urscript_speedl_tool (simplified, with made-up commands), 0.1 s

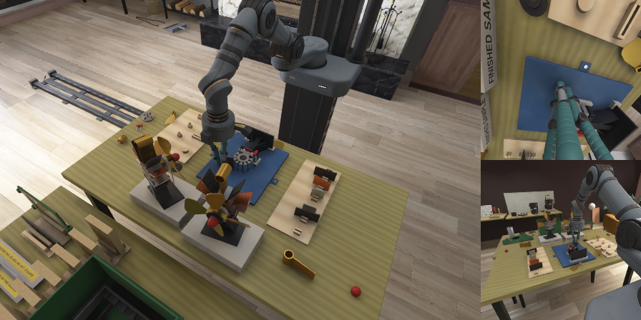R -56 720 667, 2 100 -1, -48 2 88, 12. Base. Camera 745, 1 73 69, 100 -1 0

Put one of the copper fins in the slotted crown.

speedl(in_tool([0.000, 0.000, 0.000, 0.00, 0.00, 0.00]), a=5)
rq_move(216)
set_base([0.000, 0.000, 0.00])
